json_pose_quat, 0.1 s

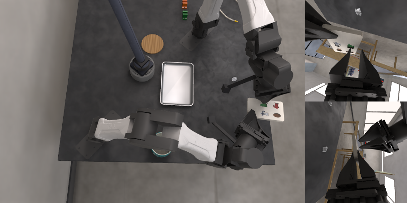R 422 94 117, 0 99 -14, -23 14 96, 8. L 421 164 128, 65 17 -74, -48 84 -23, 28. Camera 317 -287 927, -20 22 -95, 74 67 0
{"right": {"position": [0.422, 0.094, 0.117], "rotation": [0.074, -0.087, 0.750, 0.652], "gripper": 0.008}, "left": {"position": [0.421, 0.164, 0.128], "rotation": [0.359, -0.279, 0.891, -0.019], "gripper": 0.028}}

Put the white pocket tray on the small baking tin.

{"right": {"gripper": 0.003}, "left": {"position": [0.422, 0.165, 0.128], "rotation": [0.359, -0.280, 0.890, -0.019]}}
